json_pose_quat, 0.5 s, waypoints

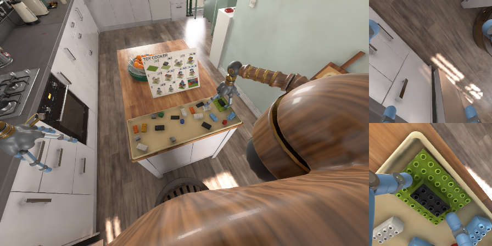R 561 -563 40, 0 0 -100, -100 5 0, 84, tips 0 -51 179, 146 0 158, 0 52 179, -146 0 158. L 579 503 163, 0 0 -100, 0 -100 0, 195, tips 0 110 179, 110 0 179, 0 -110 179, -110 0 179. Camera 98 -29 765, 48 -22 -85, -42 -91 0
{"right": {"position": [0.561, -0.563, 0.040], "rotation": [0.001, 0.690, -0.724, -0.002], "gripper": 0.084, "thumb": [0.000, -0.051, 0.179], "index": [0.146, 0.000, 0.158], "middle": [0.000, 0.052, 0.179], "ring": [-0.146, 0.000, 0.158]}, "left": {"position": [0.579, 0.503, 0.163], "rotation": [0.000, -1.000, 0.000, 0.001], "gripper": 0.195, "thumb": [0.000, 0.110, 0.179], "index": [0.110, 0.000, 0.179], "middle": [0.000, -0.110, 0.179], "ring": [-0.110, 0.000, 0.179]}}

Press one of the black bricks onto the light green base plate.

{"right": {"position": [0.561, -0.563, 0.079], "rotation": [0.002, 0.728, -0.686, -0.002], "gripper": 0.082, "thumb": [0.000, -0.050, 0.179], "middle": [0.000, 0.051, 0.179]}}
